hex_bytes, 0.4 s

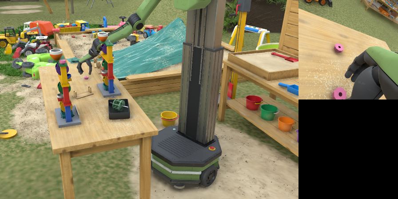R -423 727 2010, 1 100 0, -98 1 18, 45, tips 15 17 124, 21 77 125, 4 77 125, -12 78 122. Base. Camera 776, 1 42 91, 100 -1 0

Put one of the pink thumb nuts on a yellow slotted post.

7FC80385980080080087B800800800800800800800800800800800800800800800
